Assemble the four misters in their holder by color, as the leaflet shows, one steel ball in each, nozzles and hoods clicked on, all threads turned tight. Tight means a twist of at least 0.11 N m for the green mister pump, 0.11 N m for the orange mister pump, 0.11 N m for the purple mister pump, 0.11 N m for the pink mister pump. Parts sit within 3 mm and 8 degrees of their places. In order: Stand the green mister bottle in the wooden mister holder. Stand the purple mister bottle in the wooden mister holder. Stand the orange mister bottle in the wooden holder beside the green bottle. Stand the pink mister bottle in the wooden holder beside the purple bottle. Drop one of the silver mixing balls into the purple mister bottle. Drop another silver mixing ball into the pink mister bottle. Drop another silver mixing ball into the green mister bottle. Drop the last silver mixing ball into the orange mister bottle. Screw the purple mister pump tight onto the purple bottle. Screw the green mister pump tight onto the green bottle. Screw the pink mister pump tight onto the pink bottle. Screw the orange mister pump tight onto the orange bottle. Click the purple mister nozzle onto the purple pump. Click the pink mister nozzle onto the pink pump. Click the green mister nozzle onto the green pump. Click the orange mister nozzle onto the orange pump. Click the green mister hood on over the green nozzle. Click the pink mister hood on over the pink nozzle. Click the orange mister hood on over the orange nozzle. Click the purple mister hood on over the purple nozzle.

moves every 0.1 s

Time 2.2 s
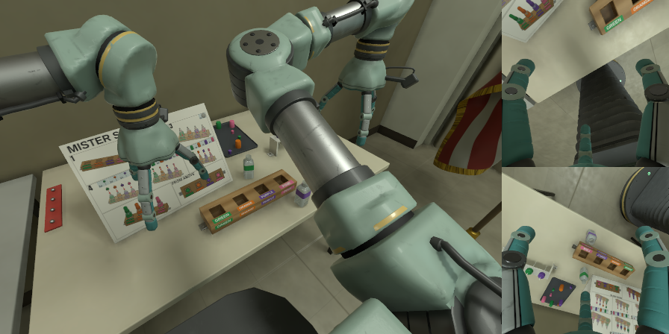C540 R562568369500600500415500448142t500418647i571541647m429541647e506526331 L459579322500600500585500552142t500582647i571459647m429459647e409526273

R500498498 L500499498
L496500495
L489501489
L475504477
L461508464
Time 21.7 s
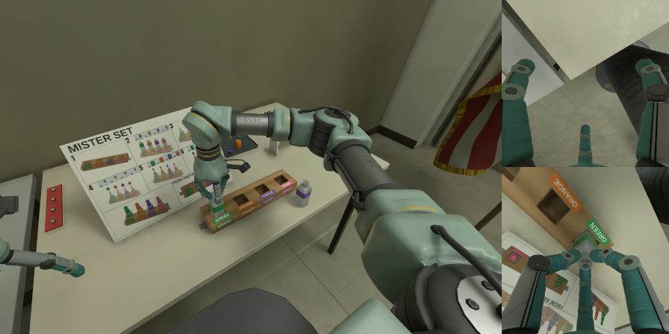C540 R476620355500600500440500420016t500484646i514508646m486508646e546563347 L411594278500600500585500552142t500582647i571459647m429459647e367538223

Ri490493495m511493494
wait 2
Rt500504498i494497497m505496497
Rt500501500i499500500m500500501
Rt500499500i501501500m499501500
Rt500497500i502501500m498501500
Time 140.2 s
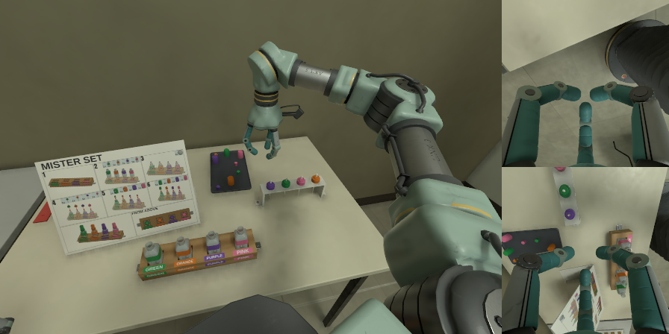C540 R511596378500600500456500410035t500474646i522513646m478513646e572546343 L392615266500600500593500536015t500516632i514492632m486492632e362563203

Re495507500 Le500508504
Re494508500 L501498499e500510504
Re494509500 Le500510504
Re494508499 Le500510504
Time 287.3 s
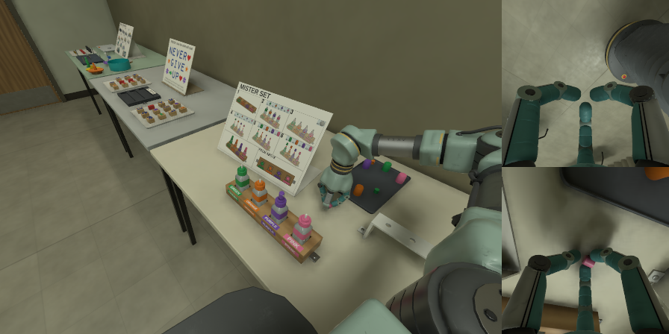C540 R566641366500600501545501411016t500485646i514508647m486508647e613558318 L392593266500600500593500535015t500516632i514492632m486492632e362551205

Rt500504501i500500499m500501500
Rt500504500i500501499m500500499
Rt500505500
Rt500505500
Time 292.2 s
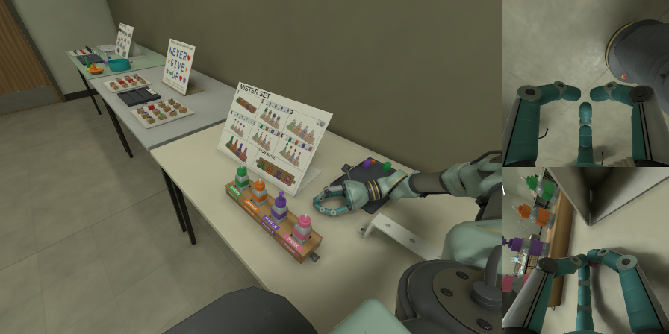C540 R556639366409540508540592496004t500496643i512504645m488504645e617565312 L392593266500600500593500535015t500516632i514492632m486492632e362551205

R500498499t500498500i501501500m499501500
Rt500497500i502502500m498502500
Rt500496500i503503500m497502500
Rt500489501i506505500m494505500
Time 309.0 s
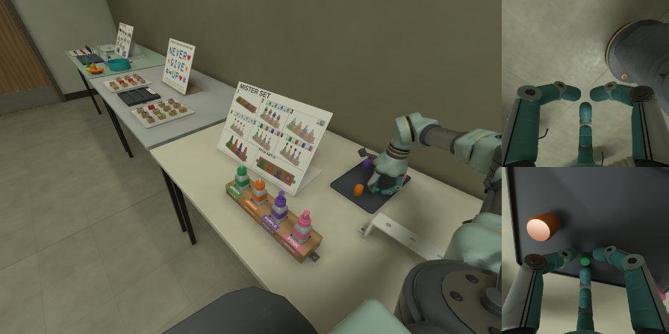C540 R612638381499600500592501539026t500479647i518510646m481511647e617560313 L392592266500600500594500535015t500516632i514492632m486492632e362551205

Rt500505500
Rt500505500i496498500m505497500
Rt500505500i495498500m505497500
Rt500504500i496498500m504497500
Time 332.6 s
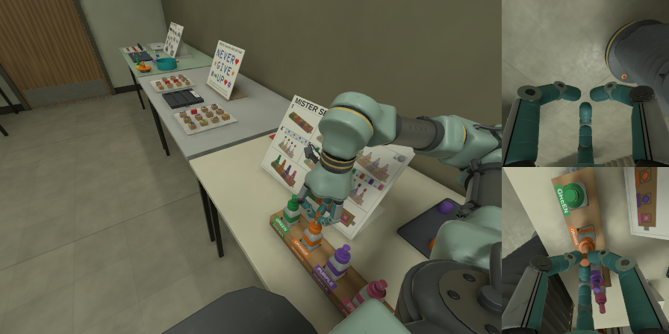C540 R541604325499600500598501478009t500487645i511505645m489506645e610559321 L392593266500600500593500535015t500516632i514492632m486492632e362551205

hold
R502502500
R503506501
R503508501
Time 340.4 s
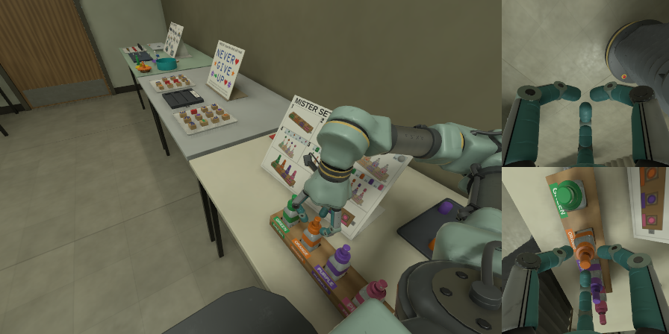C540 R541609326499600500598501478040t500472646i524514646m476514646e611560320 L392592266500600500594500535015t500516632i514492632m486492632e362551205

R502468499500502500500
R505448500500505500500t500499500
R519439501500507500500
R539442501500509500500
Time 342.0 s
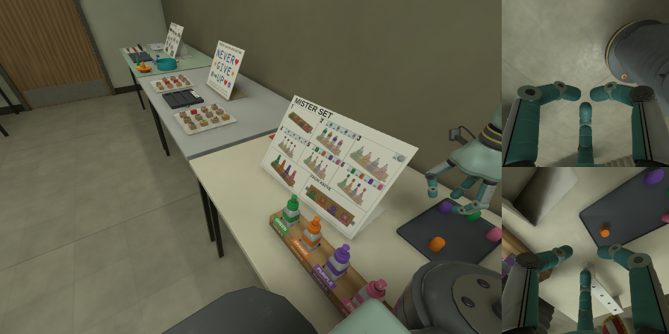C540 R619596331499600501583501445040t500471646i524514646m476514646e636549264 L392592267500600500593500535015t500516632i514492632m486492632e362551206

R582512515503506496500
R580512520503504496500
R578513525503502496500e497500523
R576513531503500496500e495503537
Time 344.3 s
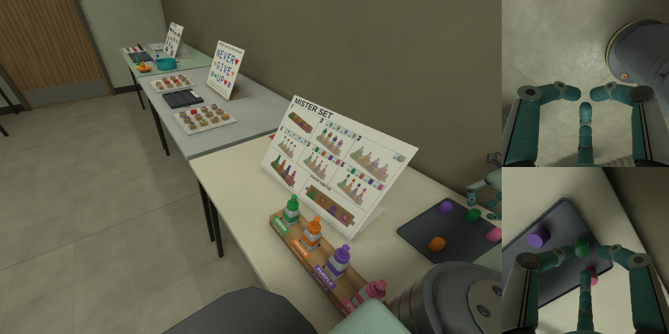C540 R675628351505600505580499441040t500471646i524514646m476514646e629559293 L392593266500600500593500535015t500516632i514492632m486492632e362551205

hold
R498506501
R496514503
R496521504
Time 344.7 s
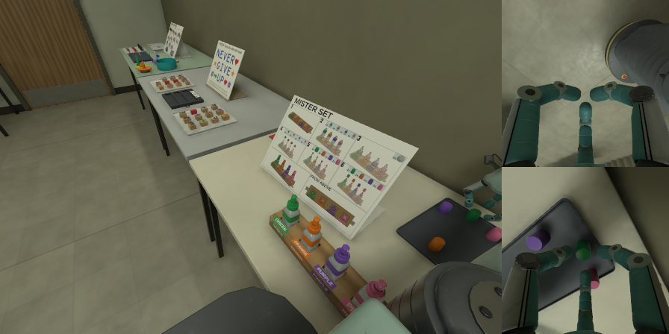C540 R674631352505600505580499440040t500471646i524514646m476514646e629559294 L392593267500600500593500535015t500516632i514492632m486492632e362551205

R497521502
R498515500
hold
hold
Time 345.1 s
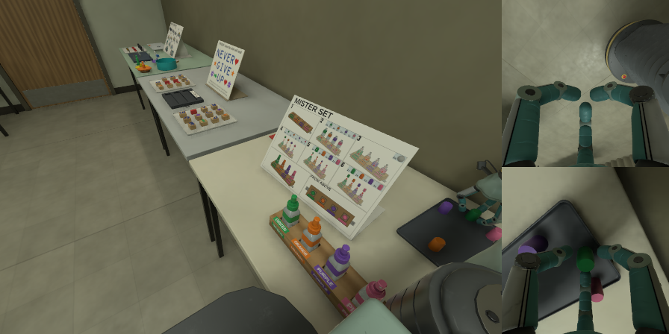C540 R674636353505600505580499440040t500471646i524514646m476514646e627561296 L392593266500600500594500535015t500516632i514492632m486492632e362551205

hold
hold
R500498499t500504500i497498500m503498500
Rt500512500i491495500m510494500
Rt500503499i496498499m504498499
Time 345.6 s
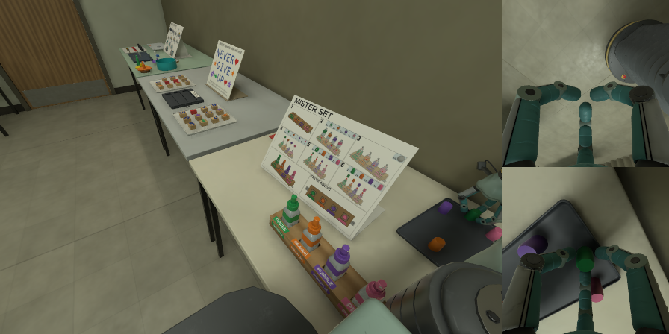C540 R674636353505600505580499440028t500478647i519511647m481511647e627561296 L392593266500600500593500535015t500516632i514492632m486492632e362551205

Rt500502500i498499500m502499500
Rt500501500i499500500m501499500
Rt500506499i494496498m506496498
Rt500502500i498499500m502499500
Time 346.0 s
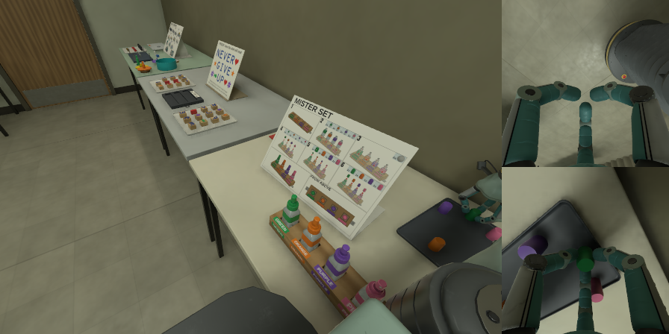C540 R674636353505600505580499440023t500480646i517510646m483510646e627561296 L392593266500600500593500535015t500516632i514492632m486492632e362551205

Rt500501500i499499500m502499500
Rt500505498i494497497m506496497
Rt500509496i488493494m512493494
R499497498t500510495i488493493m512493493
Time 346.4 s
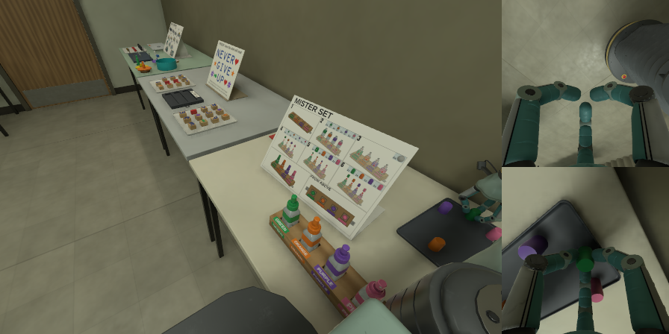C540 R674636353505600505580499440021t500481646i516509645m484509646e627561296 L392593266500600500593500535015t500516632i514492632m486492632e362551205

R499492498t500509496i489493494
R497485497e505500491
R488473493500497500500i489494495e512496474
R478461489500494500500m511494495e517491461
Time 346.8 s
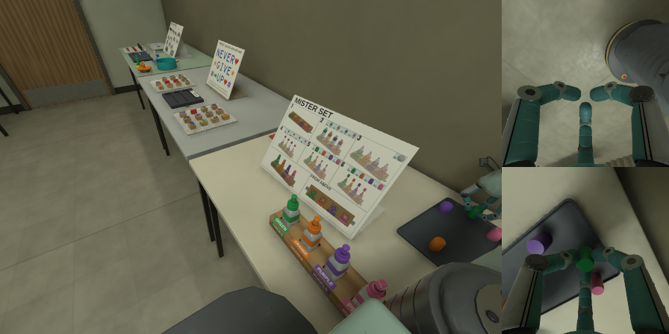C540 R672631352505600505581499442021t500481646i516509645m484509645e629561293 L392592266500600499593500535015t500516632i514492632m486492632e362551205

R465458483500491499500e519487450
R456461478500491499500
R446469474499490499500
R436474470498489501500
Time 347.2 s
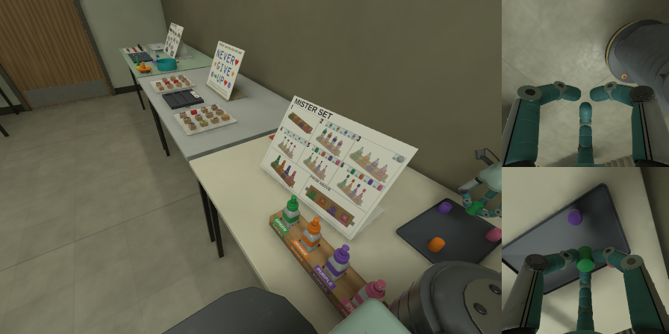C540 R658620345506600505587497450021t500481646i516509645m484509646e635557277 L392593267500600500594500535015t500516632i514492632m486492632e362551206

R429477466497487502500e507490458
R425477462497487504500e505492460
R424477460497486504500e503493466
R425476458497487505500e502492469
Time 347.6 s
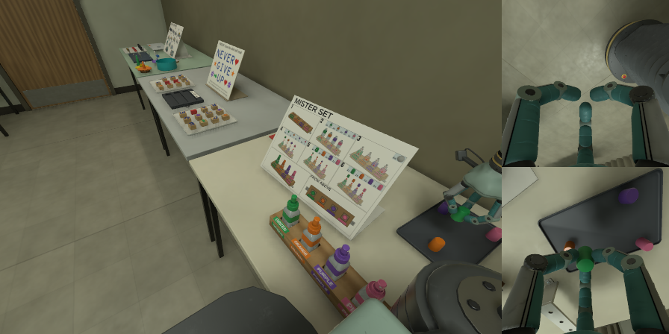C540 R635612334503600503593498463021t500481646i516509645m484509646e637553263 L392593267500600500593500535015t500516632i514492632m486492632e362551206

R425477457496486505500e501493474
R425476457497487504500e500493480
R424477462498486503500e499495493
R420477473498486502500e500499512
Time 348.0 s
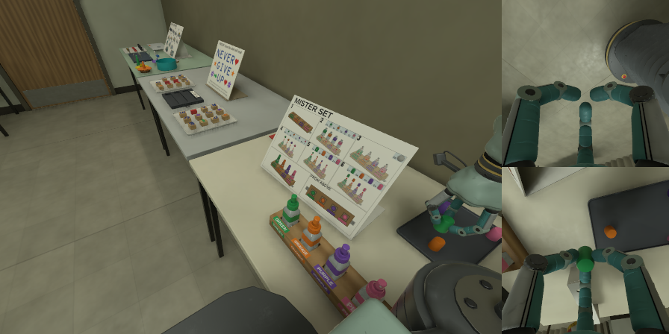C540 R611605321500600501597500478021t500481646i516509645m484509646e637551255 L392592267500600499593500535015t500516632i514492632m486492632e362551206

R418478486499486501500
R416481502499486501500
R416483514499487501500
R417485524499487501500
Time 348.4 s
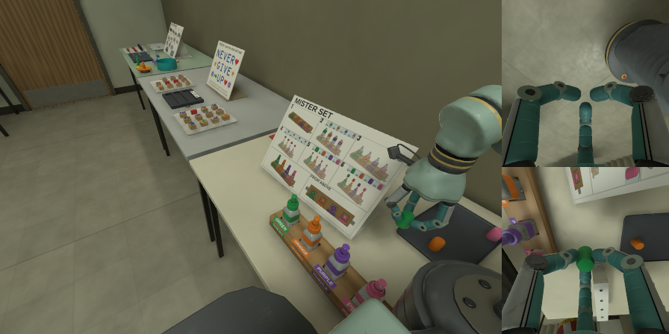C540 R584598322500600501600500493021t500481646i516509645m484509646e636550270 L392592267500600500593500535015t500516632i514492632m486492632e362551206

R418485529499487501500
R419486532500486501500
R420486533500486501500
R421487532500487501500e438512592 Le501500500
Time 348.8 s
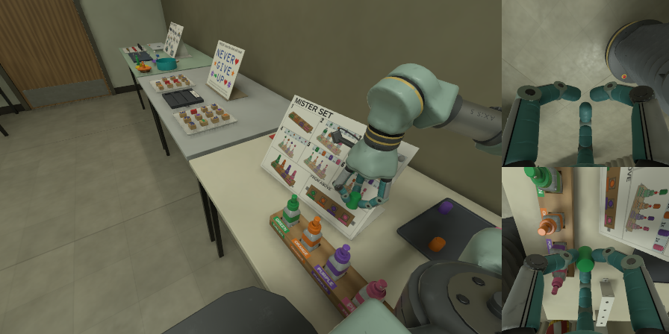C540 R558594332500600500600500508021t500481646i516509645m484509646e624553303 L392592266500600500594500535015t500516632i514492632m486492632e362551206

R422489532500488501500
R425497530500490501500
R434508527500493500500
R454519518500496500500
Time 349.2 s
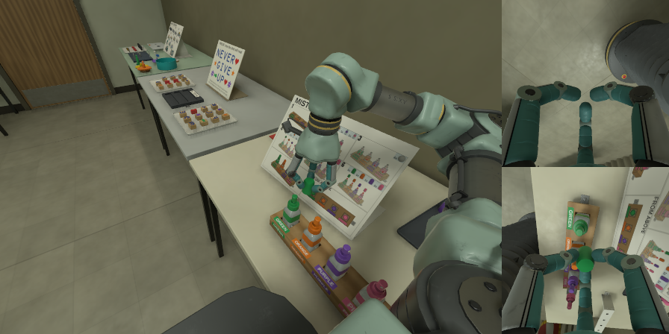C540 R535594342500600499598501518021t500481646i516509645m484509646e603556327 L392592266500600500594500535015t500516632i514492632m486492632e362550205

R475522510
R491516503
hold
hold
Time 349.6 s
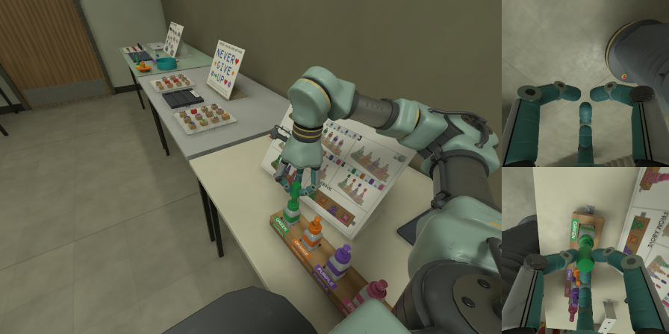C540 R530599344499600499598501519021t500481646i516509645m484509646e597558331 L392592266500600500594500535015t500516632i514492632m486492632e362550205

hold
hold
hold
hold
R502499499
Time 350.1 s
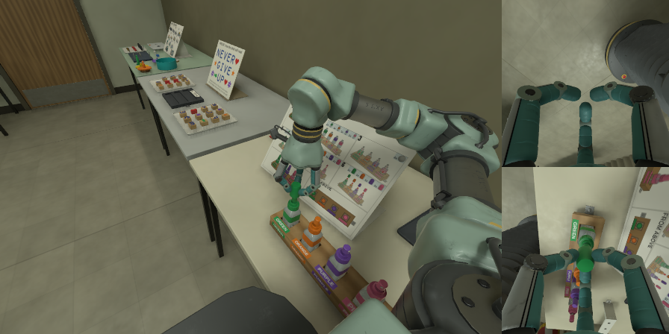C540 R530600344499600500598501519021t500481646i516509645m484509646e597559331 L392592266500600500593500535015t500516632i514492632m486492632e362550205

hold
Rm511493494
hold
hold
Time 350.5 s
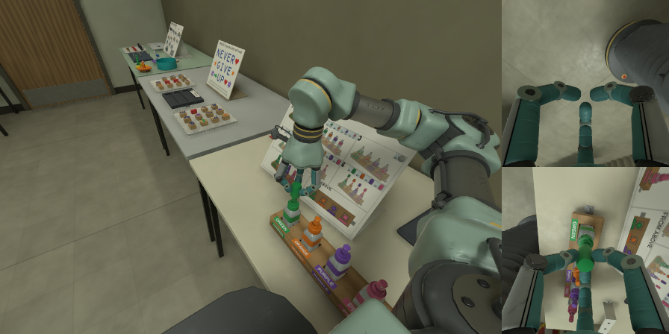C540 R531600344499600500598501519021t500481646i516509645m484509646e598559331 L392592266500600500594500535015t500516632i514492632m486492632e362550205

R501505499t500512494i485491492m516490491
R501511499t500524486i472483479m529483478
R501519499t500534476i461477463m540477462
R501523499t500534476i461477463m539477462
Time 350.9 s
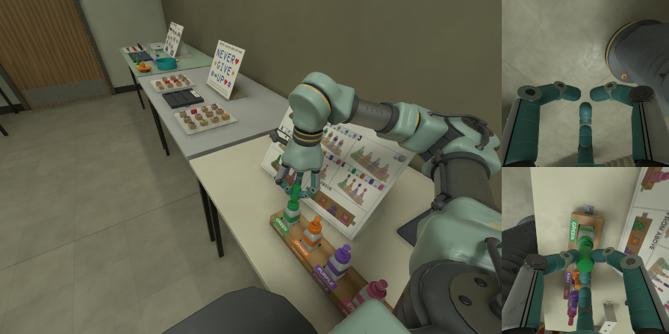C540 R531603344499600500598501519019t500482645i515509645m485508645e598560331 L392592266500600500594500535015t500516632i514492632m486492632e362550205

R501524499t500534475i461477462m539477461
R500522499m540477460
R500519499t500534475i460476460m540477459
R500517498t500534475m541476458
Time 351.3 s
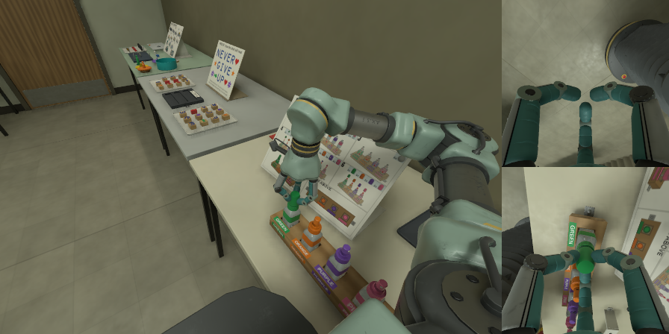C540 R531609344499600500598501519018t500483644i515509644m485509644e599563330 L392592266500600500593500535015t500516632i514492632m486492632e362550206

R501517499t500536473i459475457m542476456
R502514499i458475457m542476456
R502508500
R502501500
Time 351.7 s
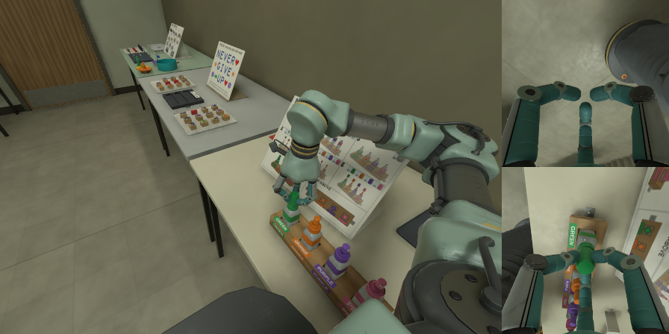C540 R530609345499600501598501519018t500483644i515509644m485509644e599563331 L392593267500600500593500535015t500516632i514492632m486492632e362551207

R502495499
R502490499
R501489498
hold
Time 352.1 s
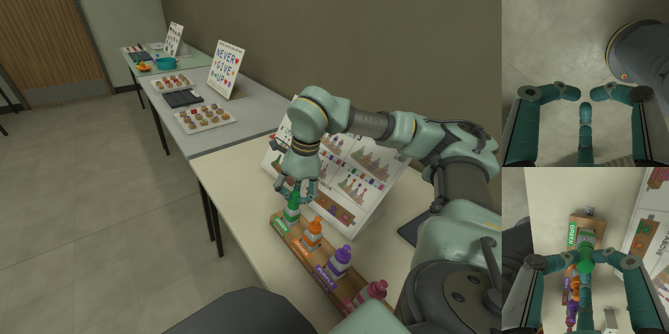C540 R531607344499600500598501519018t500483644i515509644m485509644e599562330 L392592266500600499594500535015t500516632i514492632m486492632e362550205

hold
hold
hold
hold
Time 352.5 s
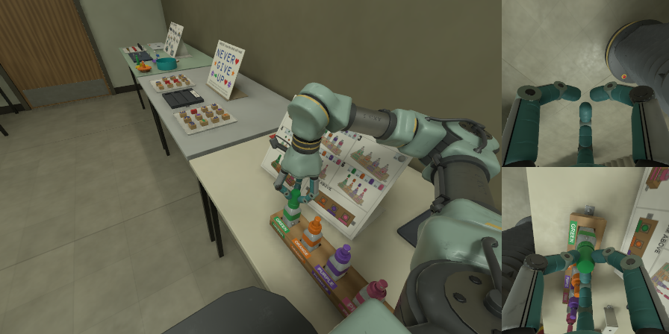C540 R531606344499600500598501519018t500483644i515509644m485509644e599561330 L392592266500600500593500535015t500516632i514492632m486492632e362550205

hold
Ri458475456m542475455
hold
hold
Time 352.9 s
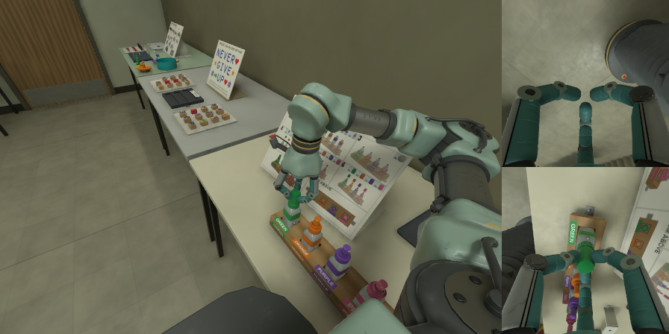C540 R531606344499600500598501519018t500483644i515509644m485509644e599561330 L392592266500600500593500535015t500516632i514492632m486492632e362550205

R500504499
R500510499
R501511499
hold
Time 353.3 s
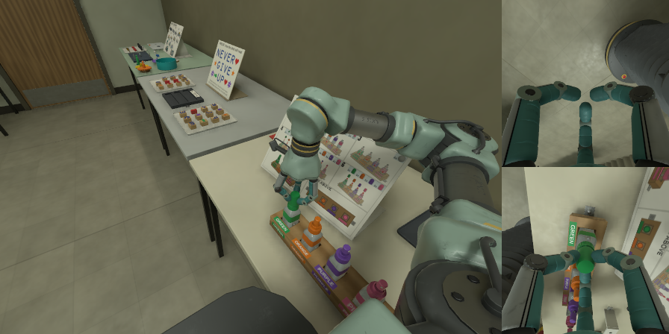C540 R531609344499600500598501519018t500483644i515509644m485509644e599562330 L392592266500600500593500535015t500516632i514492632m486492632e362550205

R501502499
hold
R501502499500500500500
hold
R501502499
Rt500524486i470482477m530483477
Rt500504498i494496497m506496497
Rt500499500i501500500m499500500
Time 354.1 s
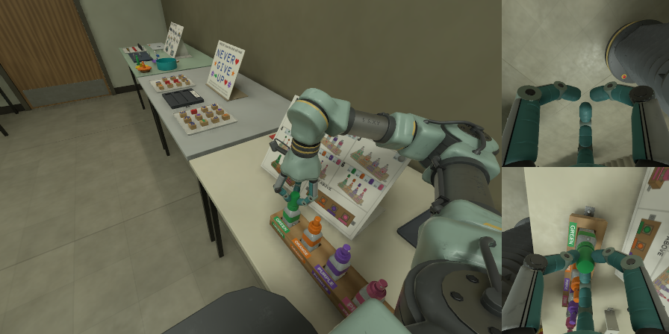C540 R531609344499600500598501519020t500482644i515509644m484509645e599562330 L392592266500600500593500535015t500516632i514492632m486492632e362550206

Rt500498500i501501500m499501500
Rt500497500i502502500m498501500
Rt500495500i504503500m495503500
Rt500492501i507503501m493504501
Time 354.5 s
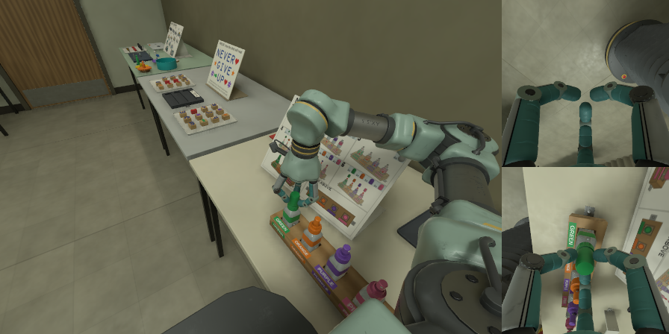C540 R531610344499600500598501519027t500478645i518511645m481510645e599563330 L392592266500600500594500535015t500516632i514492632m486492632e362550205

Rt500494501
R500495499t500497501i504502501
R500486499t500499501i502501501
R501471499500501500500
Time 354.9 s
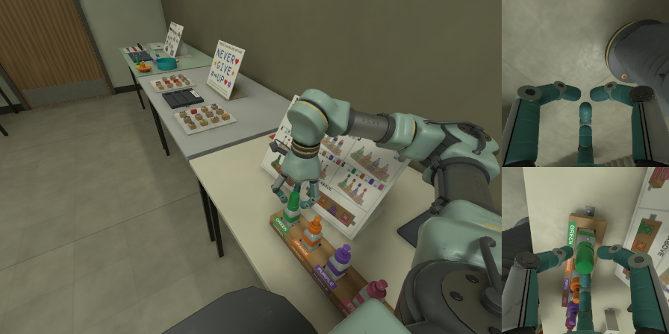C540 R531609344499600500598501519039t500472646i524514646m476514646e599562330 L392592266500600500594500535015t500516632i514492632m486492632e362550205

R504451499500504500500
R513438497500507500500
R532437493500510500500
R552450488500511500500
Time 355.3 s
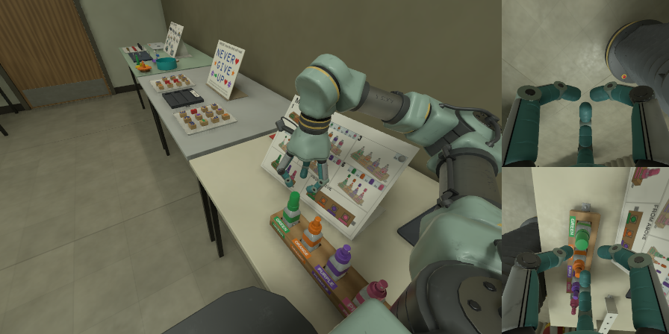C540 R534592343499600500599501513040t500472646i524514646m476514646e600555329 L392592266500600500593500535015t500516632i514492632m486492632e362550205

R570472485500512500500
R580491483500512500500
R584504483500513500500
R584509483500513500500
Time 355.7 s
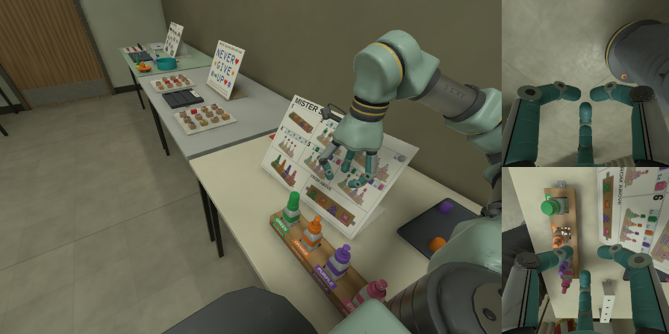C540 R558586339499600500600501500040t500472646i524514646m476514646e618553312 L392592266500600500593500535015t500516632i514492632m486492632e362550205

R584510483500513499500
R584510483500512499500
R584509483500512499500e530502426
R584510483500512499500e523502429
